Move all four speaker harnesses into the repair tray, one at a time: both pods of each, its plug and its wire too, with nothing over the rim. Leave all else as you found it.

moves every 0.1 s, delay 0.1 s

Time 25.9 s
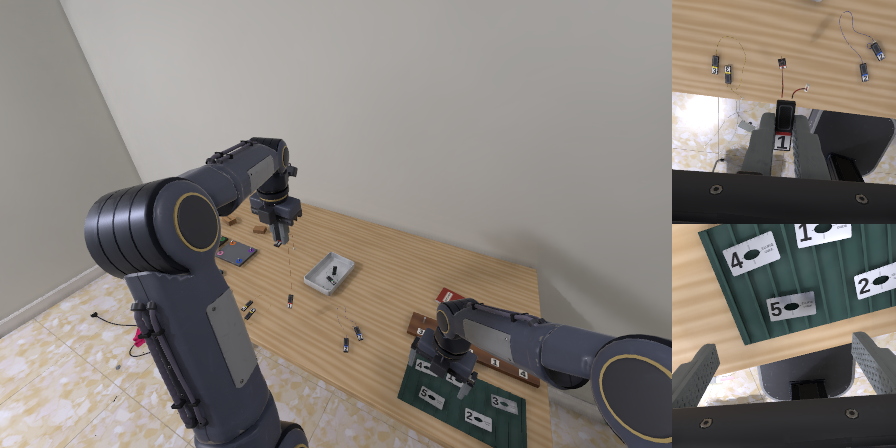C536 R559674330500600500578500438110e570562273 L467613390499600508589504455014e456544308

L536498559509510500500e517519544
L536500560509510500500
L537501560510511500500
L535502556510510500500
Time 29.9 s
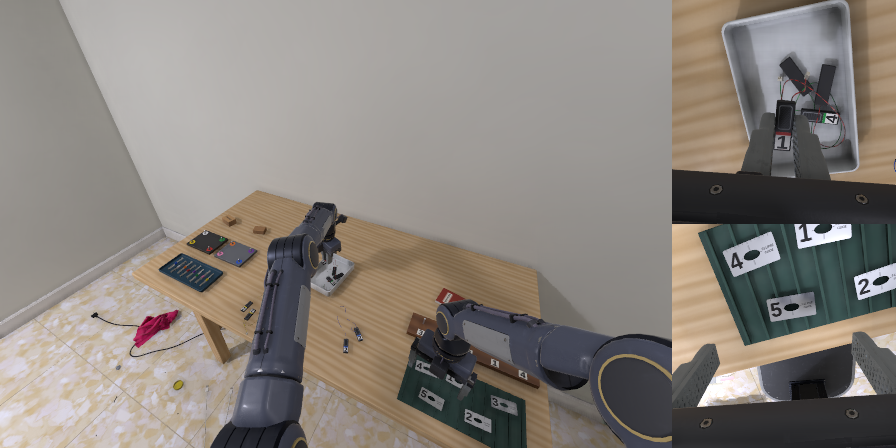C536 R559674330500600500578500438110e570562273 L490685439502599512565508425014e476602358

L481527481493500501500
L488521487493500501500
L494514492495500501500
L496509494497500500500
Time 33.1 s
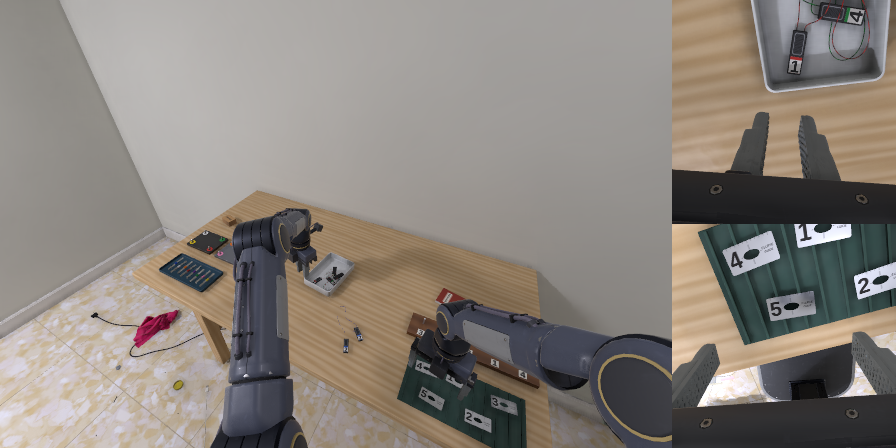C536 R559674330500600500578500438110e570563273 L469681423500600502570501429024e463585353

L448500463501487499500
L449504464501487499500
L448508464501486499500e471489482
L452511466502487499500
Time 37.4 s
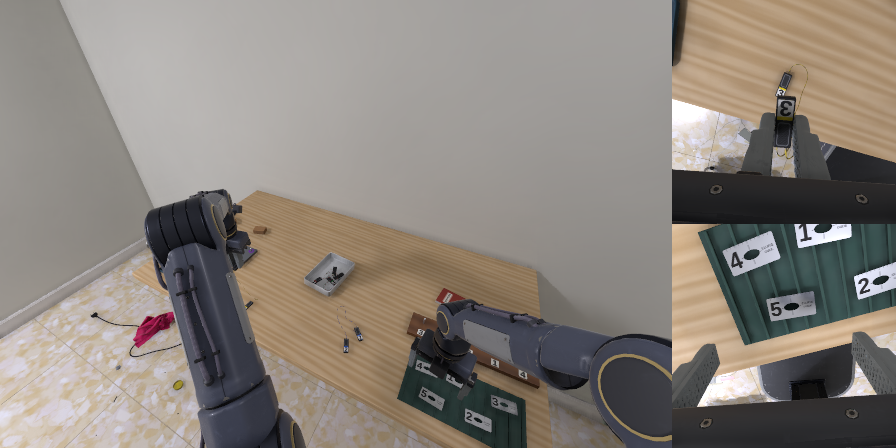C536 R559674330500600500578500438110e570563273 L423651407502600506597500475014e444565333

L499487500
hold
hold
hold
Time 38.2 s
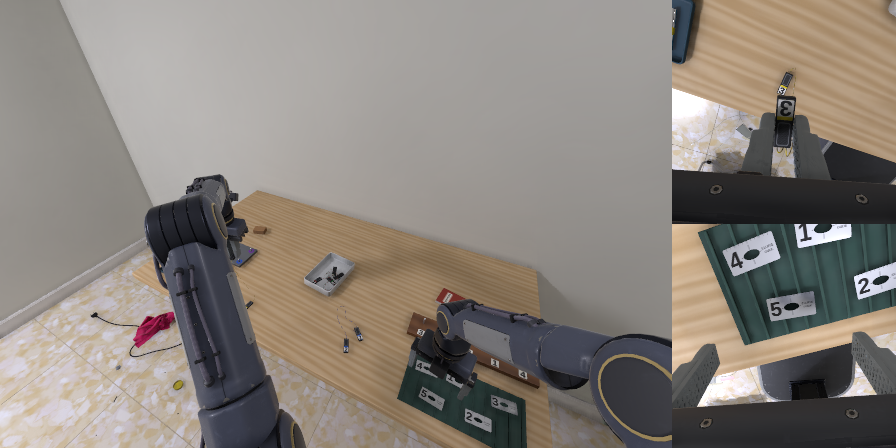C536 R559674330500600500578500438110e570563273 L423645408501600506598500479014e445564332

hold
hold
L500486498501499500500
L501472499502499501500
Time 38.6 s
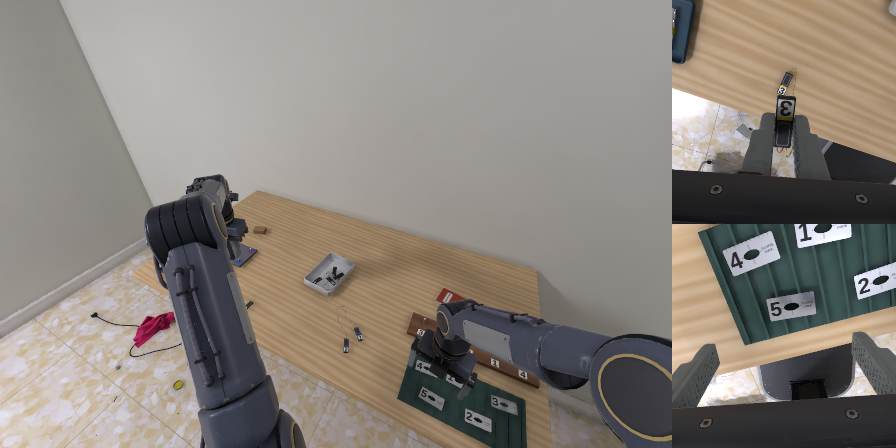C536 R559674330500600500578500438110e570563273 L423645408501600506598500479014e445564332

L505458502504498502500
L510453505505498502500
L515452508507496502500
L520455511508496502500
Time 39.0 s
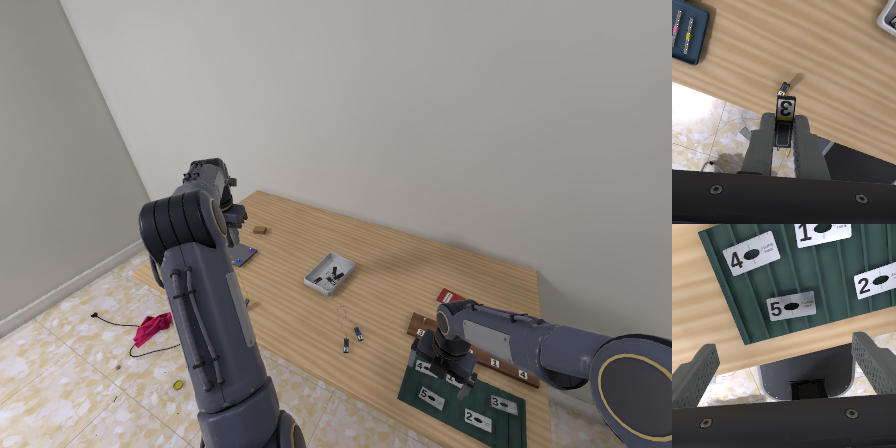C536 R559674330500600500578500438110e570563273 L425630409499599511598503481014e447559328

L526465515508495501500
L533474519509495500500
L541482524509494499500
L548487528509494499500
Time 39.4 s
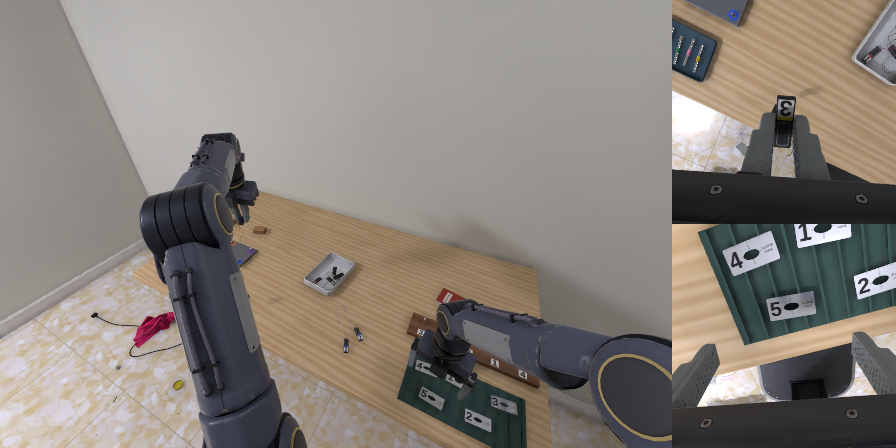C536 R559674330500600500578500438110e570563273 L435616416496597522599506489014e452555325

L556490533509494498500
L560492535510494496500
L564494536510494495500
L565496537510494494500
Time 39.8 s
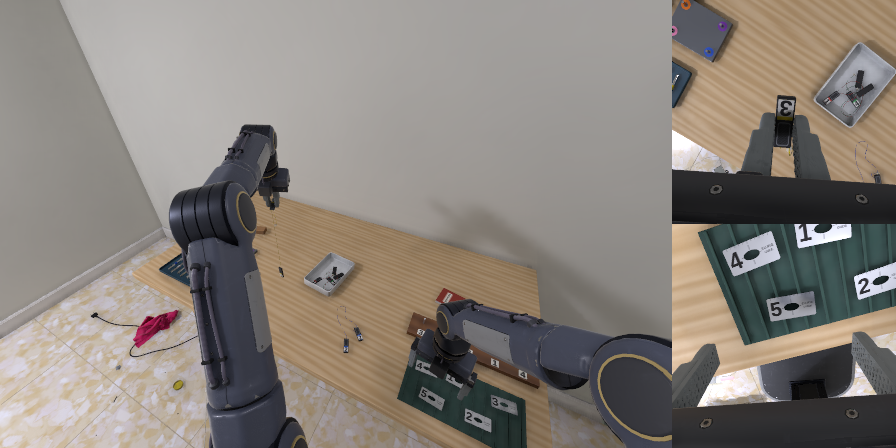C536 R559674330500600500578500438110e570563273 L456611429497594534600504498014e459557330

L564497536509495493500
L562499534509495493500
L555501529509495493500
L549502525508496493500
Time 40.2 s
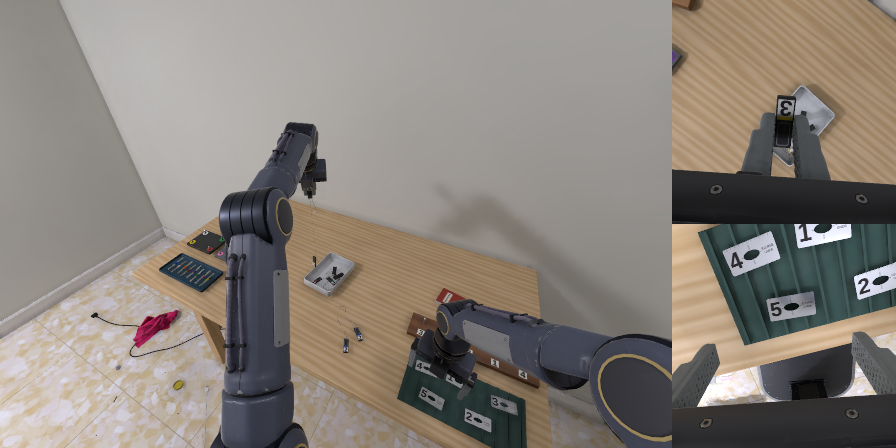C536 R559674330500600500578500438110e570563273 L483611444502589545600495506014e471564340

L540505520507496494500
L533510515505497495500
L524516509503497496500
L518521504501498496500
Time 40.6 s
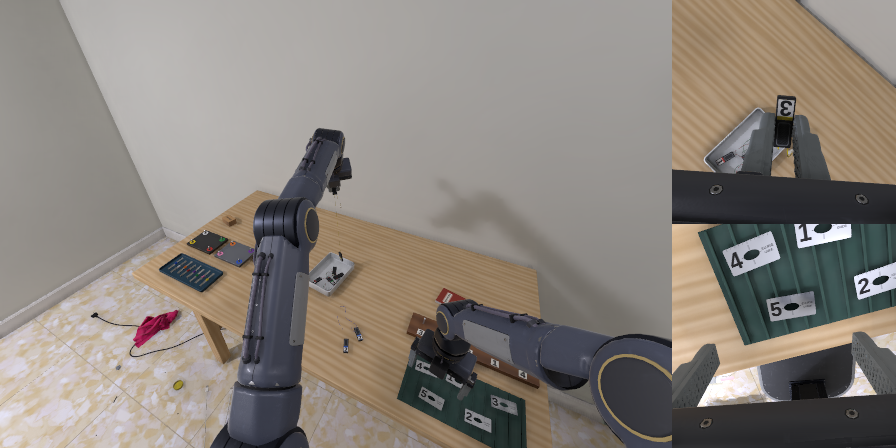C536 R559674330500600500578500438110e570562273 L500614453506584553598486511014e480572345

L512525500499498498500
L507527497497499499500
L499523491496500501500
L490518482495500501500
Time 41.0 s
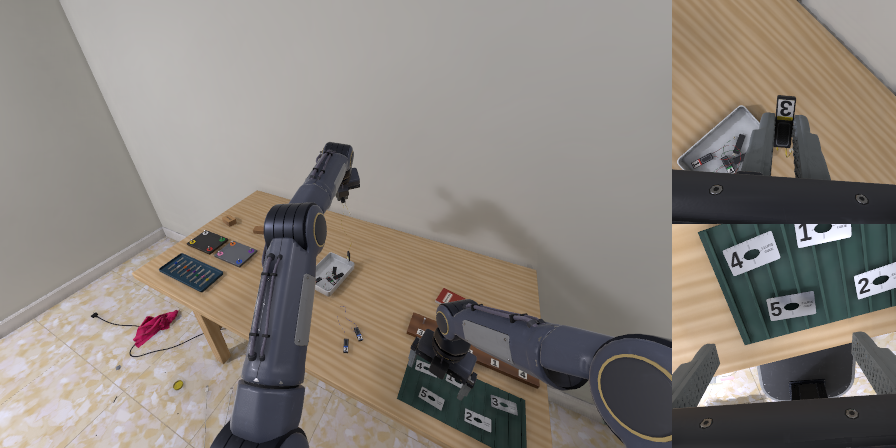C536 R559674330500600500578500438110e570562273 L506624455507585552597483514014e482575347

L479512468494500502500
L471509456494499502500e475467476
L467511450494499503500
L468515449494500503500
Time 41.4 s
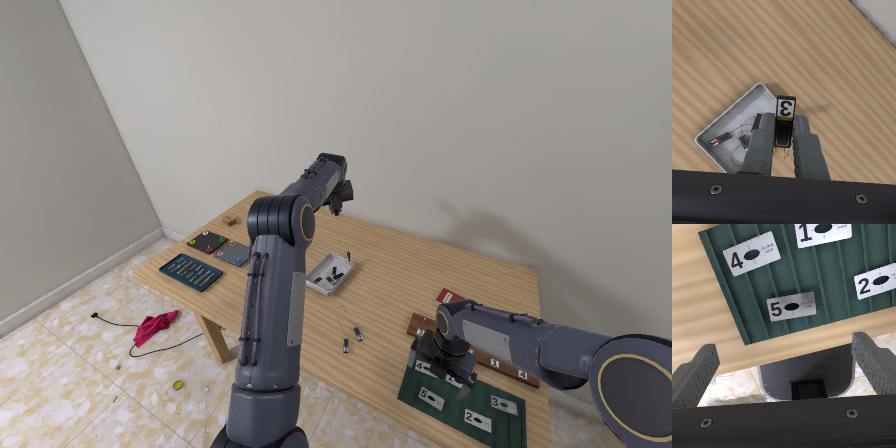C536 R559674330500600500578500438110e570562273 L498630444505589546598486516014e476566341

L469521452493500503500
L471524455493500502500
L472527458493500502500
L474527461494500502500
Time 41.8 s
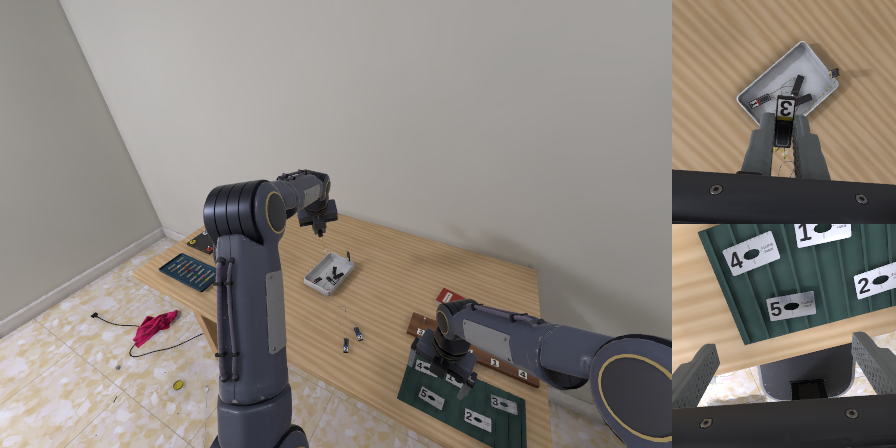C536 R559674330500600500578500438110e570562273 L486638425502592539598491517014e467556331

L477528464494499502500
L480528468493499502500
L484523475493500501500
L489517484494500500500
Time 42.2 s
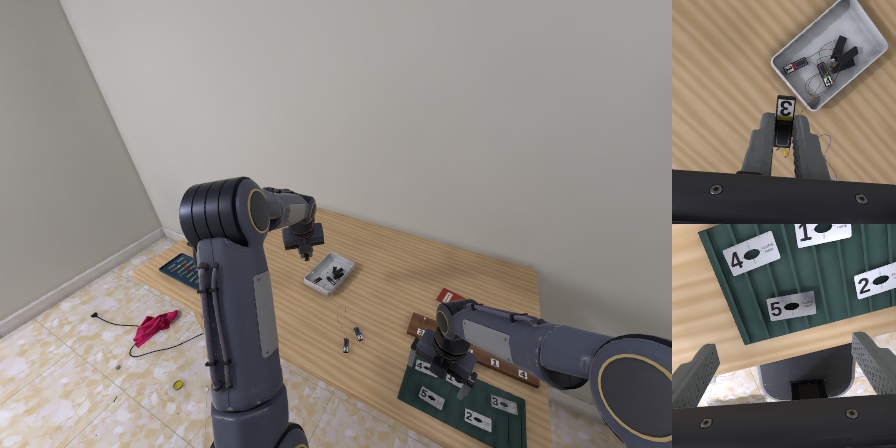C536 R559674330500600500578500438110e570563273 L476650411499595530598495518014e463553327

L497513498495500500500
L503511514495500500500
L513507531496500500500
L520504543
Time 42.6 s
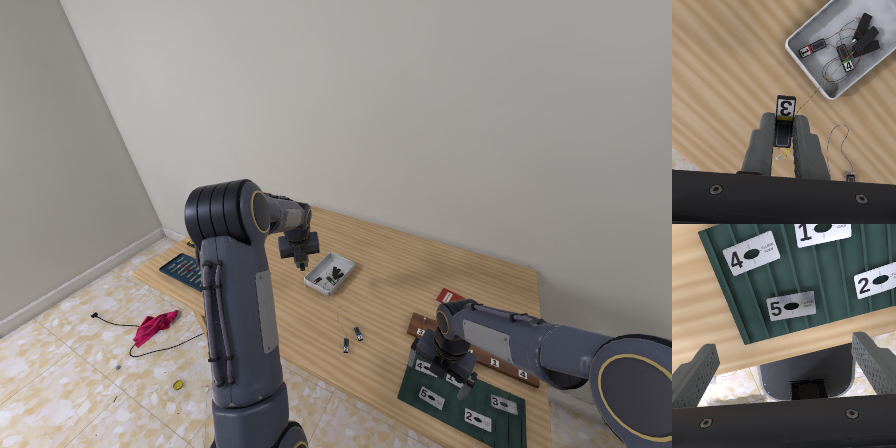C536 R559674330500600500578500438110e570563273 L474657410499597522598497518014e463557331

L528502550502500499500
L532503555505501499500
L535512558507501499500
L536524557508500498500
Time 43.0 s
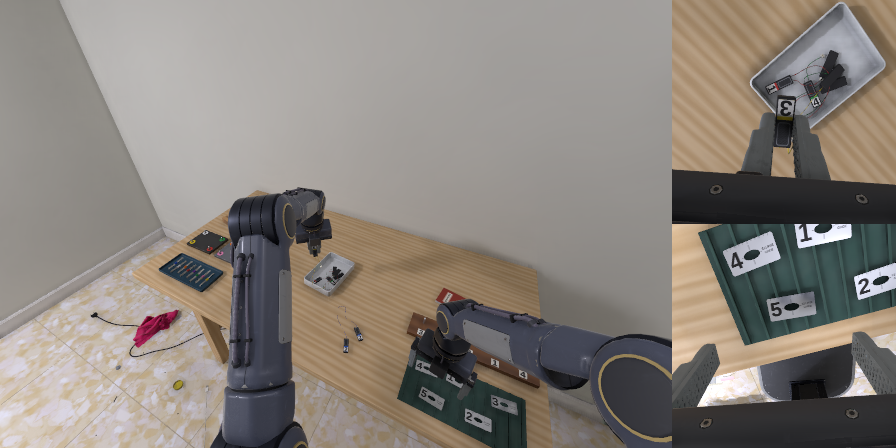C536 R559674330500600500578500438110e570562273 L484659430500597523598496518014e471571345

L531537549507500498500
L522544537506500499500
L506547514503500500500
L491546492499500500500
